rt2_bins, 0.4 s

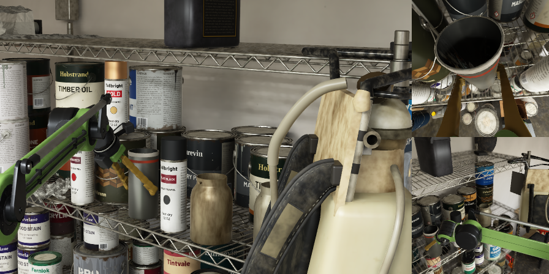R 808 413 1555, 67 4 -74, 7 -100 1, 78. Camera -363 -938 1990, 72 68 -17, 69 -72 1

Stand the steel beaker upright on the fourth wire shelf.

0 128 128 128 128 128 128 10
